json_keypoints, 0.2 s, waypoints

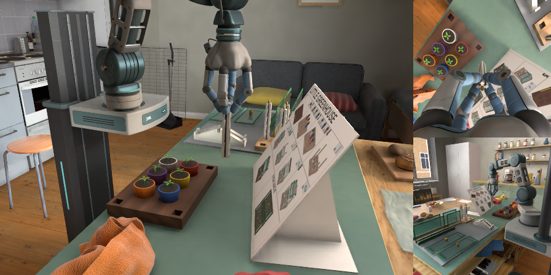R 541 -225 1022, 0 1 -100, 99 11 0, 12, tips 0 -15 157, 15 0 157, 0 16 157, -16 0 157. Base. Camera 795 -989 1234, -35 87 -35, 93 38 1
{"arm": {"points": [540.4, -226.1, 1142.1, 525.0, -227.0, 1022.1, 556.3, -223.5, 1022.2], "thumb": [0.0, -14.7, 157.0], "index": [14.8, 0.0, 157.5], "middle": [0.0, 15.8, 156.5], "ring": [-15.8, 0.0, 156.8]}, "base": [0.0, 0.0, 0.000]}

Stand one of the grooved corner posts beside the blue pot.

{"arm": {"points": [531.2, -281.6, 1143.0, 521.2, -282.6, 1023.0, 542.2, -279.7, 1023.1], "thumb": [0.0, 6.1, 144.3], "index": [-17.1, 0.0, 135.6], "middle": [0.0, -12.6, 136.7], "ring": [14.2, 0.0, 136.8]}, "base": [0.1, 0.0, 0.000]}
